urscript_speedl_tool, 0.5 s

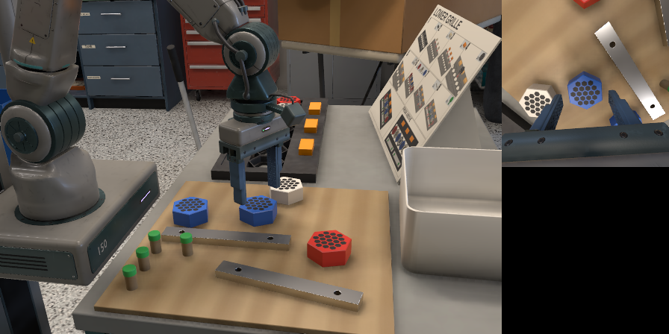R -7 382 774, 0 100 0, -70 0 -71, 68. Camera 1276, -2 41 91, 100 5 0

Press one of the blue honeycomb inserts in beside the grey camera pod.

speedl(in_tool([0.000, 0.001, 0.049, 0.02, 0.00, 0.00]), a=5)
rq_move(98)
